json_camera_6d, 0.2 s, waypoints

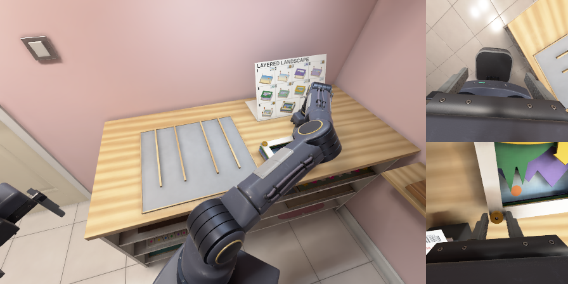R 397 -36 864, 0 67 74, -97 17 -16, 33. L -362 191 367, 0 67 74, 43 -67 61, 110. Base. Head -64 48. Camera 692, 0 -67 -74
{"right": {"position": [0.397, -0.036, 0.864], "rotation": [0.231, 0.719, -0.655, -0.973, 0.169, -0.157], "gripper": 0.033}, "left": {"position": [-0.362, 0.191, 0.367], "rotation": [-0.903, -0.318, 0.290, 0.431, -0.668, 0.607], "gripper": 0.110}, "base": [0.000, 0.000, 0.000], "head": [-1.126, 0.833]}

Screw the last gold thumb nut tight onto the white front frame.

{"right": {"position": [0.397, -0.036, 0.864], "rotation": [0.647, 0.563, -0.514, -0.762, 0.478, -0.437], "gripper": 0.033}, "left": {"position": [-0.362, 0.191, 0.367], "rotation": [-0.903, -0.318, 0.290, 0.431, -0.669, 0.606], "gripper": 0.110}, "base": [0.000, 0.000, 0.000], "head": [-1.123, 0.834]}
